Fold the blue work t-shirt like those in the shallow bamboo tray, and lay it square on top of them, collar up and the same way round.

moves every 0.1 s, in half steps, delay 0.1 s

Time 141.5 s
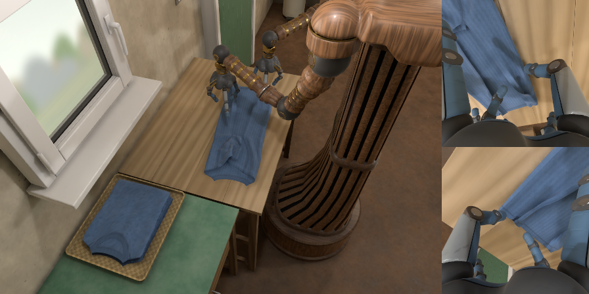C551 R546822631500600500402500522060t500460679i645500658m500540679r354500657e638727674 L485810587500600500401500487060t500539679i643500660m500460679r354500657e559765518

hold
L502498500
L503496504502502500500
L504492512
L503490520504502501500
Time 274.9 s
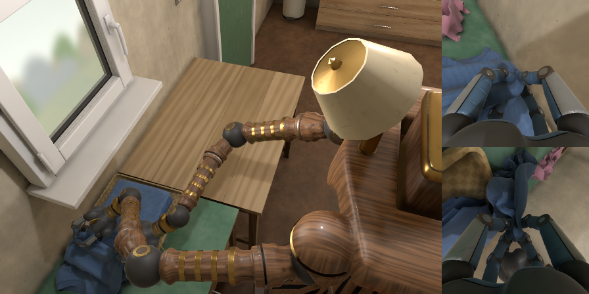C551 R386808376416546472450414510007t500485673i515501674m498511672r492498671e501766483 L342808391420550466445417507007t500515674i514501673m494489672r487500673e438723331

R504500502e496508500 Le500516506
Re496506500 Le500514506
hold
R502498500
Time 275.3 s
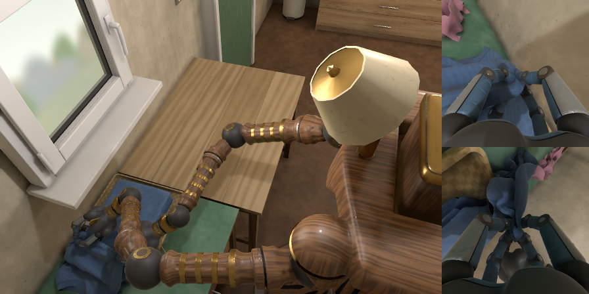C551 R386808376416546472450414510007t500485673i515501674m498511672r492498671e500768484 L342808391420549466445417508007t500515674i514501673m494489672r487500673e438725331

hold
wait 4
L502498500
R502498498 L502498498 B500499500
R500498496 L500498496 B500497500
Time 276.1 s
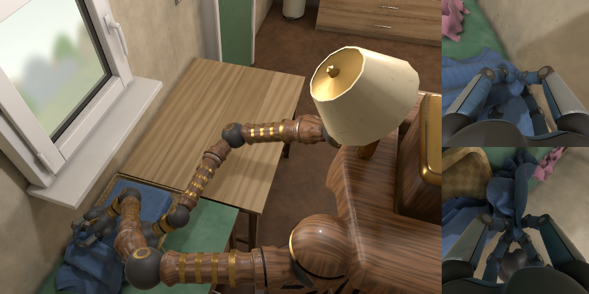C551 R386808376416546472450414510007t500485673i515501674m498511672r492498671e500768484 L342808391420549466445417508007t500515674i514501673m494489672r487500673e438725331

R500498494 L500498494 B499496500
R498498494 L498498492 B499495500
R498498490 L498496490 B499494500
R496496488 L496496488 B499493500
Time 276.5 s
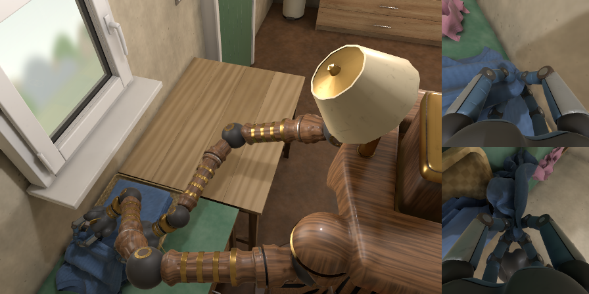C551 R386809376416546472450414510007t500485673i515501674m498511672r492498671e500768484 L342809391420549466445417508007t500515674i514501673m494489672r487500673e438725331

R494498486 L494498486 B499492500
R494498484 L492498484 B498490500
R494498482 L492498482 B498489500
R494496482 L494496482 B498489500
